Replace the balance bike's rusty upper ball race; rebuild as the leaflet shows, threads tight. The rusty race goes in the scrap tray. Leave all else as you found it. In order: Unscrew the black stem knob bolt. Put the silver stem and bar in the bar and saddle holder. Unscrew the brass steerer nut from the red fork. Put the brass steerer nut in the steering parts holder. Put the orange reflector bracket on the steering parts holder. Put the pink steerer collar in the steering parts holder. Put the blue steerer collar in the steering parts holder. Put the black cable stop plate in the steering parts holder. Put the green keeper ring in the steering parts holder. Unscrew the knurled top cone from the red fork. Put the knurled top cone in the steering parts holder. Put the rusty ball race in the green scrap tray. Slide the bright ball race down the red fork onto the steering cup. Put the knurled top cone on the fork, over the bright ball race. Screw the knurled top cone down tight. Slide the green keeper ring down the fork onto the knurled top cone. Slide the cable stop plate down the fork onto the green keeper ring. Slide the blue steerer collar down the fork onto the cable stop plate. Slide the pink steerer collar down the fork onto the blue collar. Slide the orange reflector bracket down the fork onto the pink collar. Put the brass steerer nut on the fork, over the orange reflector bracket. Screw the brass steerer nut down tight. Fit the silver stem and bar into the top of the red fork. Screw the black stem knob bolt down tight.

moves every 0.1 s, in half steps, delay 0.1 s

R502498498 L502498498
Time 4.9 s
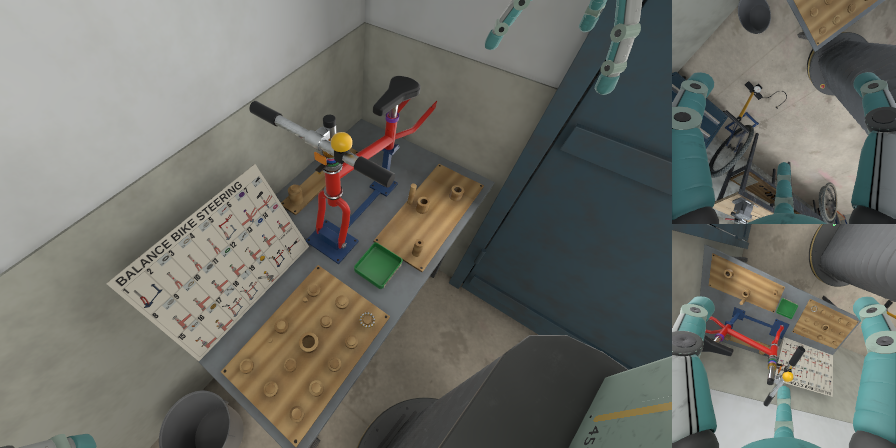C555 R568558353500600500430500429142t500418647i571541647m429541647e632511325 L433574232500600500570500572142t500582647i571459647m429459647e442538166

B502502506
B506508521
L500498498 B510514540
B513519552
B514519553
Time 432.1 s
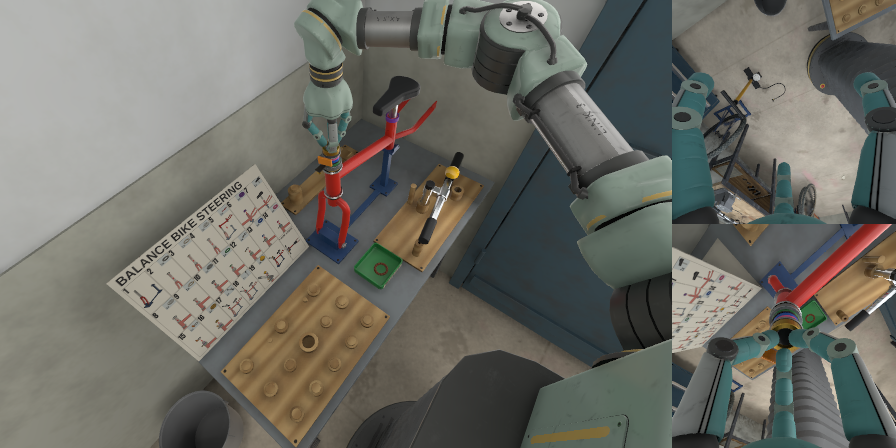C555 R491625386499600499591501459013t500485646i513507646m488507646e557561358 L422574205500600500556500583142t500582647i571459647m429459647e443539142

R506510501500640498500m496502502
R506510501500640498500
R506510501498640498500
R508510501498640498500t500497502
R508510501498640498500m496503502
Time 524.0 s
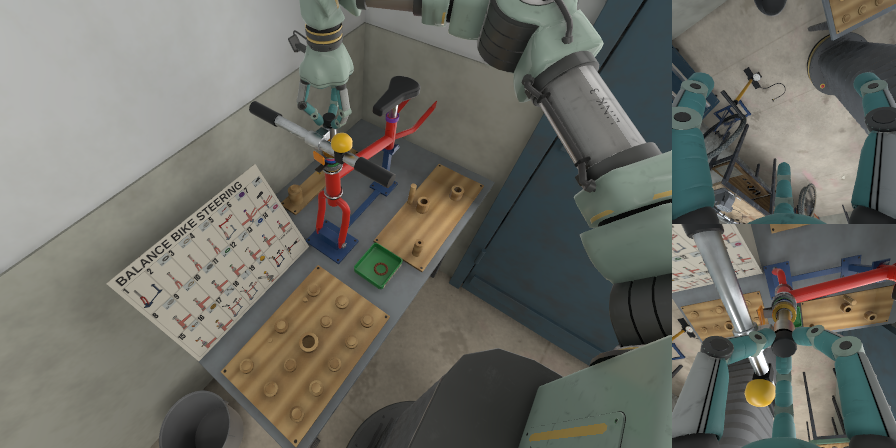C555 R491609386500600499600500509021t500481646i517509646m484509646e556551356 L422574206500600500556500583142t500582647i571459647m429459647e443539142

R504496497500636500500
R504496497500638500500
R504496499500638500500
R504496499500638500500i485494493
R504496497500636500500t500511495i484493492m515491492
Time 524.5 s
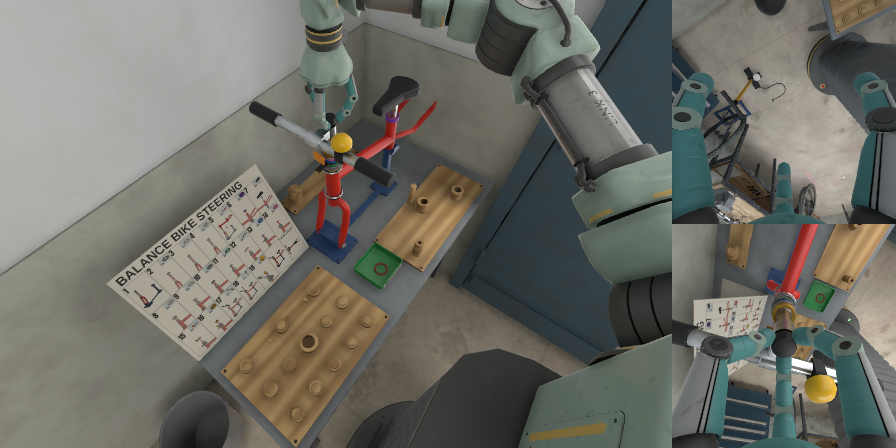C555 R491609386500600500559500419021t500481646i517509646m484509647e556553356 L422574206500600500556500583142t500582647i571459647m429459647e443539142

R504496497500638500500t500510496i485494493m514492493
R504496497500638500500
R504496497500638500500t500512494i484492491m516491491
R504496497500636500500t500510495i486493492m514492492
R504496497500636500500t500512495i484492492m516490491
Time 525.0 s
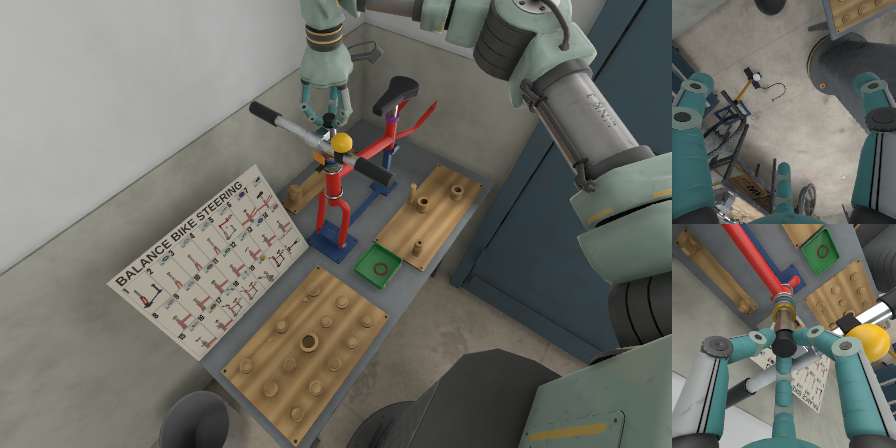C555 R491609386500600500462500408021t500482646i516509646m484509647e556555357 L422574206500600500556500583142t500582647i571459647m429459647e443539142

R504496497500636500500t500510496i486493493m514491492
R504496497500638500500
R504496497500638500500t500511495i484492491m516490491
R504496497500638500500t500510495i485493492m514492492
R504496497500638500500t500511495i484492492m515491492
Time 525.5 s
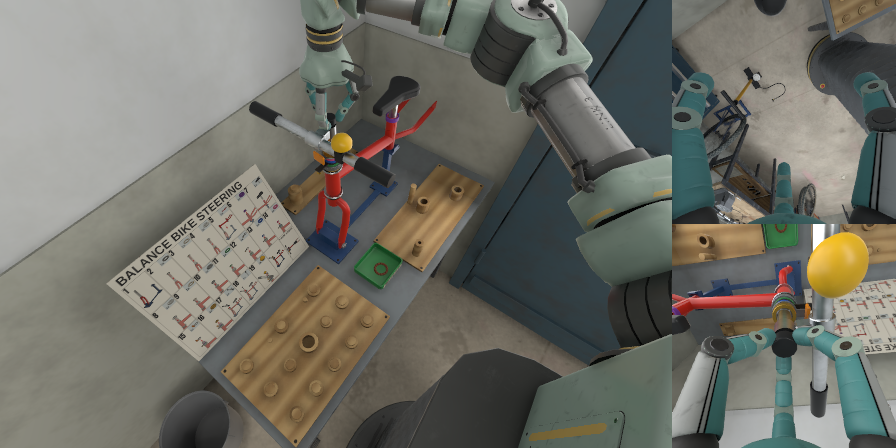C555 R491609386500600500401500484021t500482646i517509646m484509647e557558358 L422574206500600500556500583142t500582647i571459647m429459647e443539142

R504496497500632500500t500510495i485493492m514492492
R502496498500602500500
R502496498500568500500
R502496498500534500500
hold
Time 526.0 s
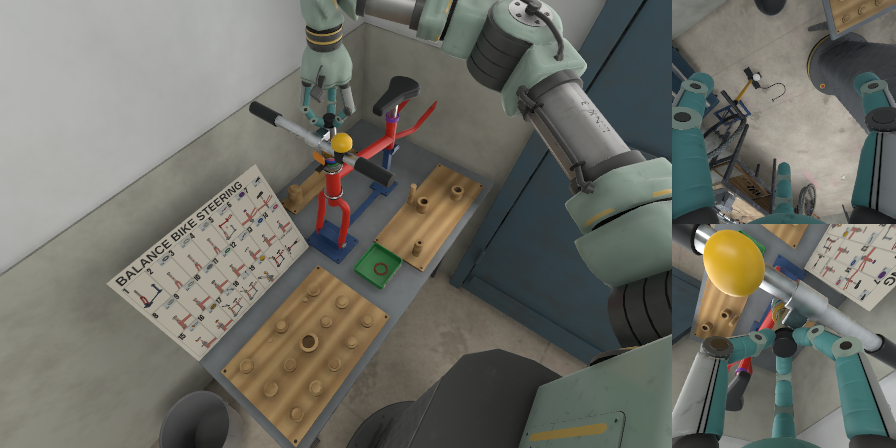C555 R491609386500600500421500561021t500482646i517509646m484509646e556560358 L423574206500600500556500583142t500582647i571459647m429459647e443539142

hold
hold
R504496497500496500500t500508497i489495495m510494495
R504496497500492500500t500503499i496498498m504498498
R504496497500482500500t500499500i501500500m499500500
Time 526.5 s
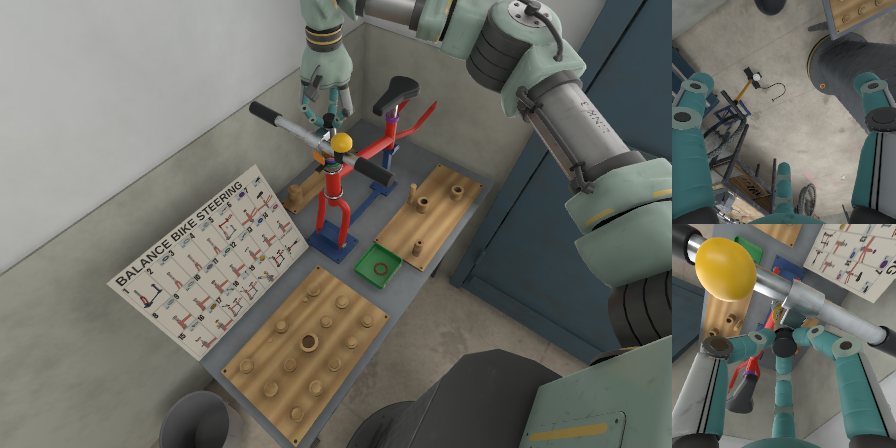C555 R491609386500600500427500568021t500481646i517509646m484509647e556560358 L423574206500600500556500583142t500582647i571459647m429459647e443539142

R502496498500470500500t500498500i502501500m498501500
R502496498500446500500t500497500i502501500
R502496498500422500500
R504498497500396500500m500501500
R504498497500380500500m498501500
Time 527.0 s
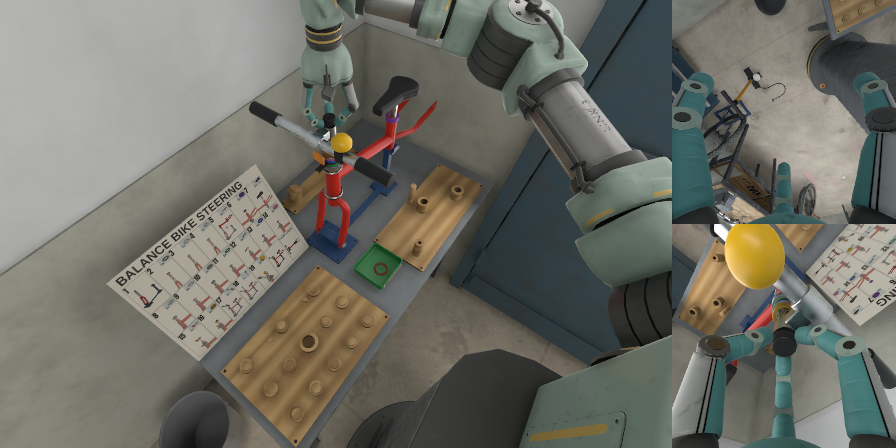C555 R491609386500600500407500538027t500478646i519511646m482510647e556559358 L423574206500600500556500583142t500582647i571459647m429459647e443539142

R502498498500370500500t500501500
R502498498500366500500m499501500
R502498498500364500500t500499500
R504498497500364500500t500499500
R504496497500364500500
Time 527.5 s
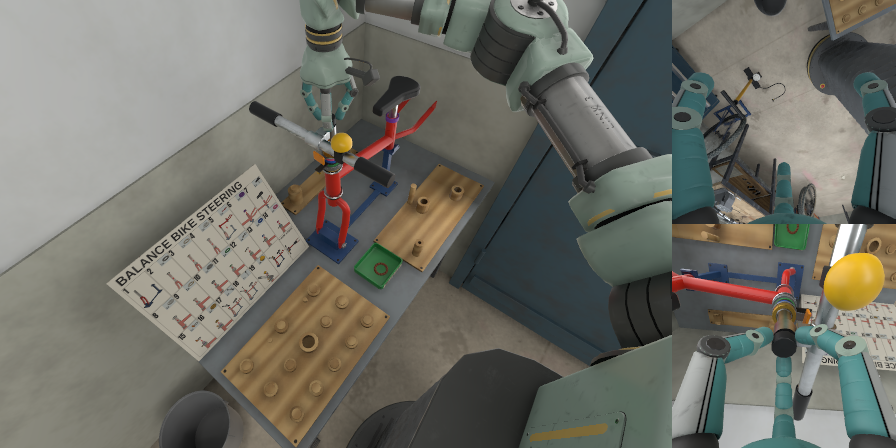C555 R491609386500600500417500445028t500478646i519511646m480511647e556557357 L423574206500600500556500583142t500582647i571459647m429459647e443539142

R502496498500364500500
R502498498500364500500
R502498498500364500500t500499500
R504496497500366500500
R504496497500366500500
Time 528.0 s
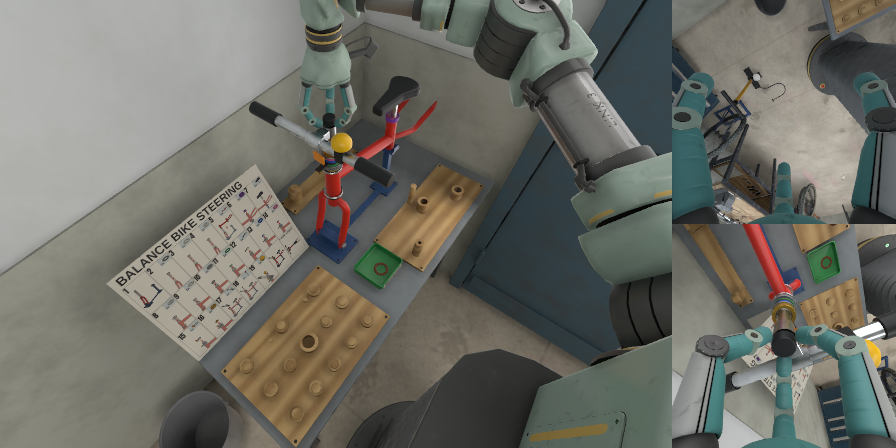C555 R491609386500600500503500400029t500477646i519511646m481511647e556554357 L423574206500600500556500583142t500582647i571459647m429459647e443539142

R504498497500364500500
R504498497500364500500
R502498498500364500500
R502498500500366500500
R502498500500364500500
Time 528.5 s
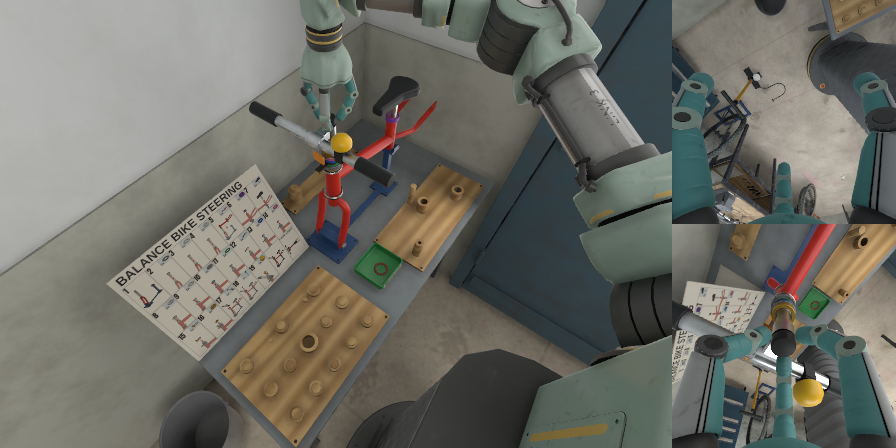C555 R491609386500600500586500450029t500477646i519511646m481511647e556552356 L423574206500600500556500583142t500582647i571459647m429459647e443539142

R504498497500364500500
R504496497500364500500
R504496497500364500500
R502496498500366500500
R502498498500366500500
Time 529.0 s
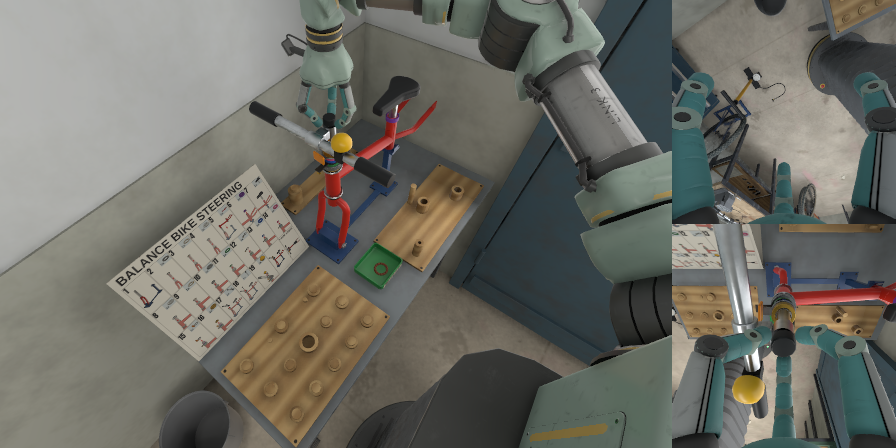C555 R492609386500600500589500547029t500477646i519511646m481511647e556551356 L423574206500600500556500583142t500582647i571459647m429459647e443539142

R502498498500366500500
R502498498500364500500
R502496498500364500500
R504498497500370500500t500503500i497498500m504498500
R504498497498404500500t500504500i496498500
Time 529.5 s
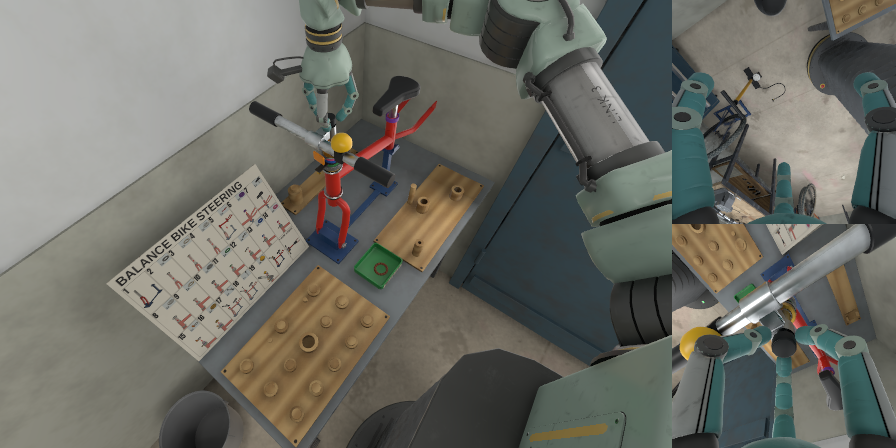C555 R491609386500600500508500600029t500477646i519511646m481511647e556549355 L422574206500600500556500583142t500582647i571459647m429459647e443539142

R504498499500444500500t500504500i496498500m505497500
R504498499500482500500t500504501i499500500m501500500
R502498498500506500500t500501500i498499499m502499499
R504498497500538500500t500506497i491494495m510495495
R502498498500568500500t500512494i483489491m518491491
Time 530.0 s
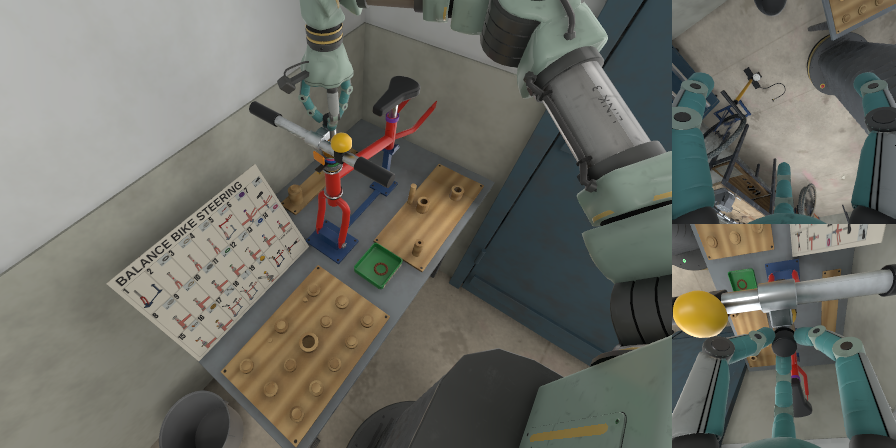C555 R491609386500600500478500598024t500480647i517511647m483510647e556549355 L423574206500600500556500583142t500582647i571459647m429459647e443539142

R502498498500598500500t500516492i479487487m522488487
R502496498500618500500i479489488m520488488
R502496498500630500500
R502496498500636500500
R502496498500638500500
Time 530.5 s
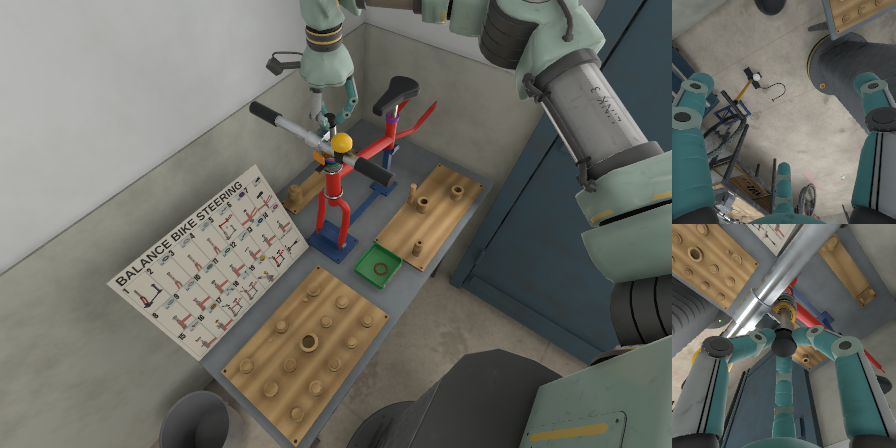C555 R491609386501600500553500585021t500481646i517509646m485509646e555550355 L423574206500600500556500583142t500582647i571459647m429459647e443539142

R502496498500638500500
R504496497502638500500
R504496497502638500500
R504496497502636500500
R504496497500636502500
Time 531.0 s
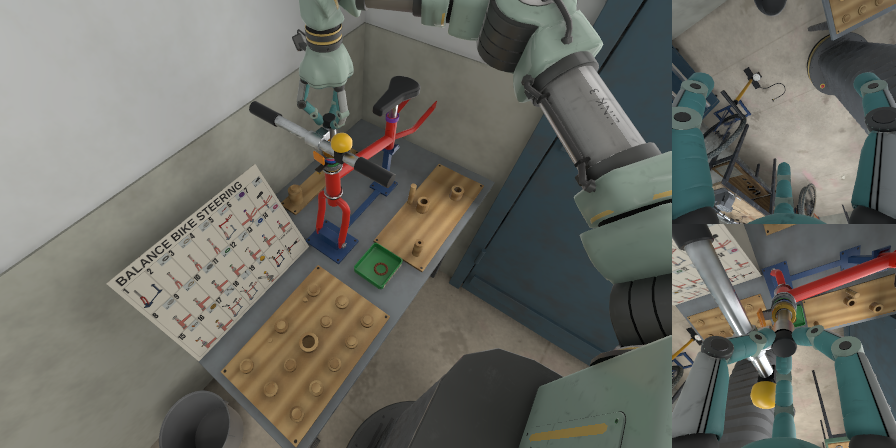C555 R491610386501600500600499498021t500481646i516509646m485509646e556551356 L422574206500600500556500583142t500582647i571459647m429459647e443539142

R504496499500636502500
R504496499500638500500
R504496497500638500500i479491488m519488488
R504496497500638500500
R504496497500638500500
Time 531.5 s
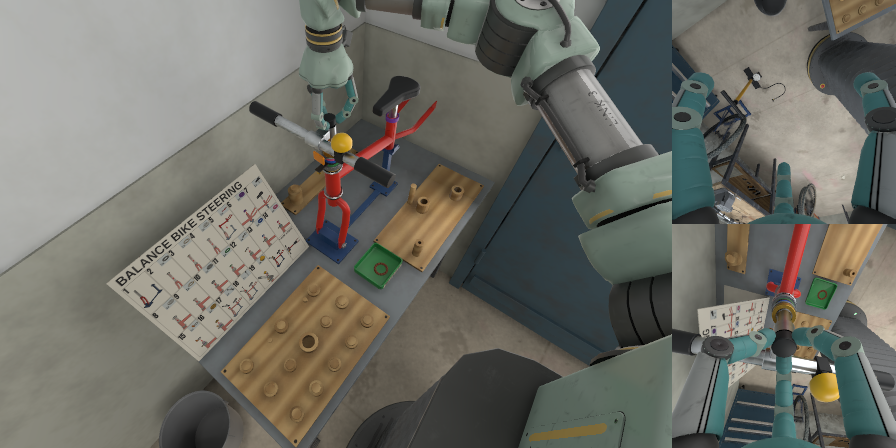C555 R491610386500600500551500414021t500481646i516509646m484509646e556553357 L422574206500600500556500583142t500582647i571459647m429459647e443539142

R504496497500638500500
R504496497500638500500
R504496497500636500500
R504496497500636500500
R504496497500638500500
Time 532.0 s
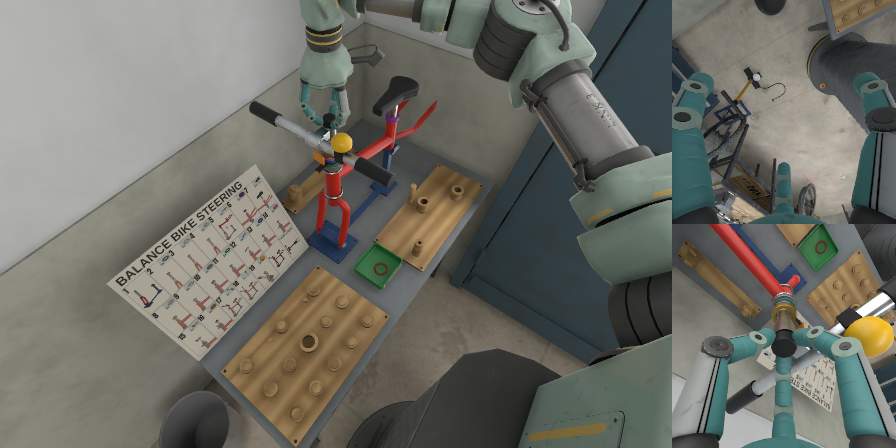C555 R491610386500600500453500412021t500482646i516509646m484508646e556555357 L422574206500600500556500583142t500582647i571459647m429459647e443539142

R504496497500638500500
R504496497500638500500
R504496497500636500500
R504496497500636500500
R504496497500638500500
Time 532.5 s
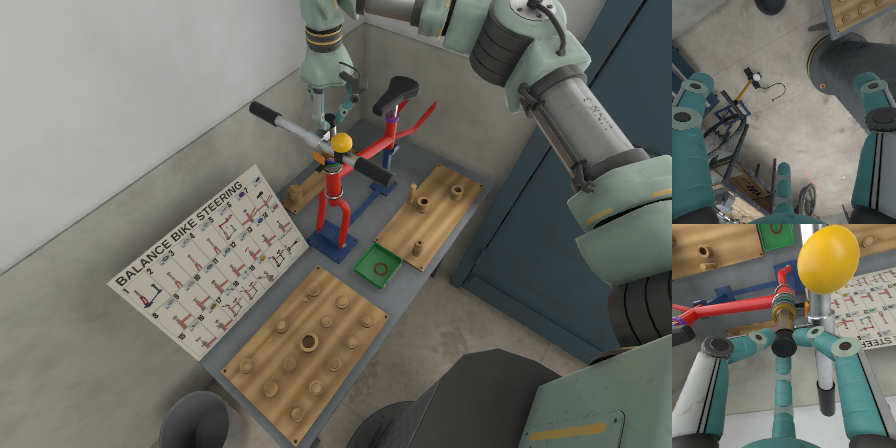C555 R491610386500600500400500494021t500482646i516510646m484509646e556558358 L422574206500600500556500583142t500582647i571459647m429459647e443539142

R504496497500632500500
R504496497500604500500
R504496497500568500500
R504494497500534502500
hold
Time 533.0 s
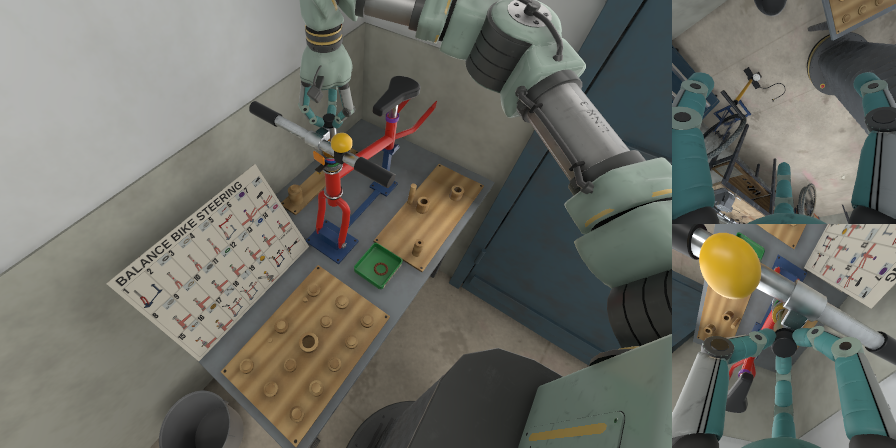C555 R491610386501600500425501566021t500482646i516510646m484509646e556560358 L422574206500600500556500583142t500582647i571459647m429459647e443539142

Rt500515492i480489489m520489488
hold
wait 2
R502496498500496500500t500511495i484492492m515492492
R502496498500492500500t500504499i494497498m505497498
R502496498500482500500t500499500i501500500m499500500
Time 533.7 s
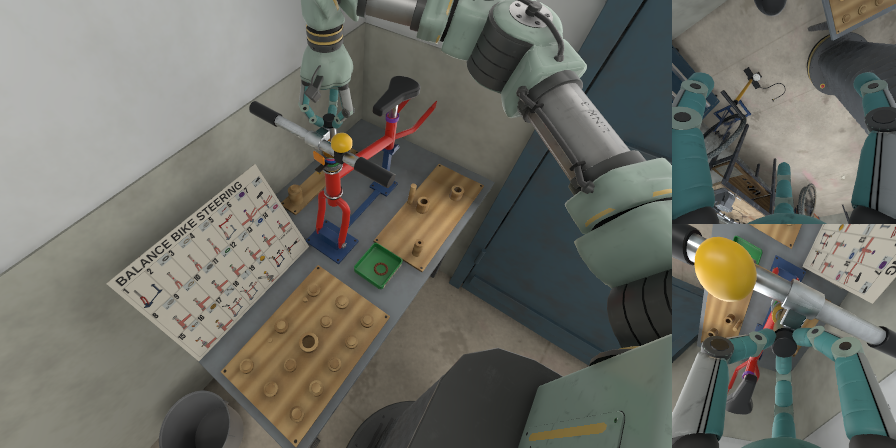C555 R491610386500600500427500568021t500482646i516510646m484509646e557560358 L423574206500600500556500583142t500582647i571459647m429459647e443539142

R504496497500472500500t500498500i502501500m498501500
R504496497500446500500t500497499i503501499m498502499
R504498497500422500500
R502498498500396500500t500499500i501500500
R502498498500378500500m499501500
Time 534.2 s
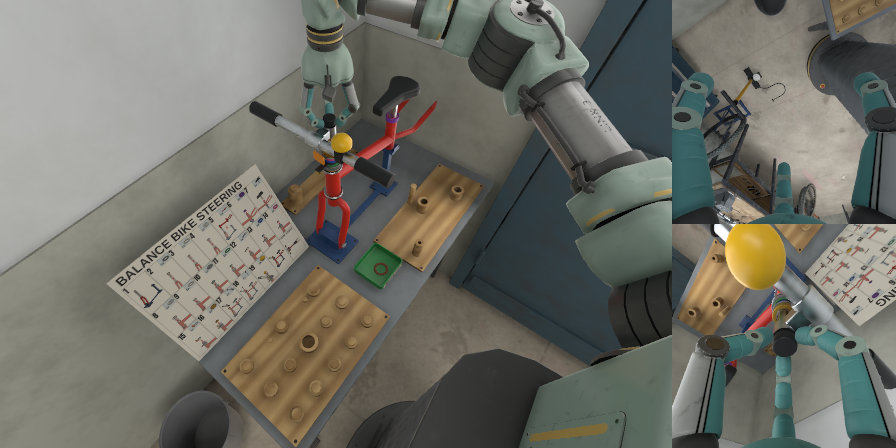C555 R492609386500600500407500538027t500478646i519511646m481510646e556559358 L423574206500600500556500583142t500582647i571459647m429459647e443539142

R502498498500368500500
R502496498502366500500t500499500
R502496498502366500500i501500500
R504498497500364500500
R504498497500364500500t500499501
